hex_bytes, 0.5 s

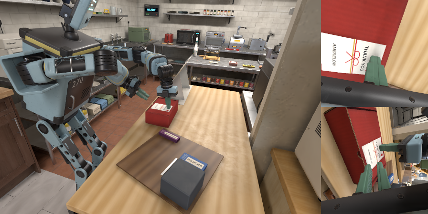R -66 434 944, 84 46 -29, 44 -89 -14, 12. L 67 469 900, 14 99 -4, 94 -15 -31, 0. Base. Camera 559, 2 47 88, 100 -4 0

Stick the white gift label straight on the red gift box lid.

75E8757C58877F57FFE3C8018067D7800800800FFF800800800
